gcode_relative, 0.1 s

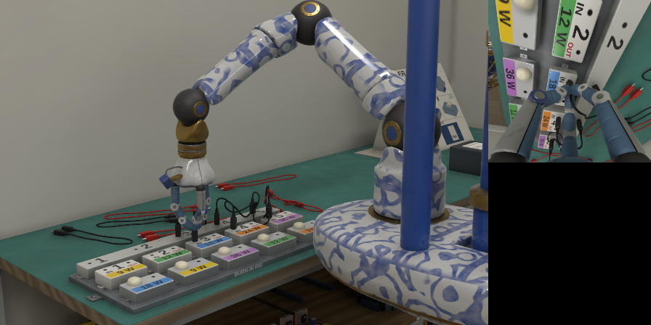R 415 264 79, 2 0 -100, 96 -27 2, 1, tips 0 -5 146, 6 6 147, -11 7 147. Base. Camera -800 1243 599, 71 -66 -24, -68 -73 -2

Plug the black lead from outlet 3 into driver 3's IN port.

G91 G1 X1.0 Y-0.1 Z3.0 A0.0 B0.0 C0.0 S6.1
M100 (thumb) 0.0 -6.9 2.7
M100 (index) 7.5 4.2 4.9
M100 (middle) -6.4 3.9 4.4
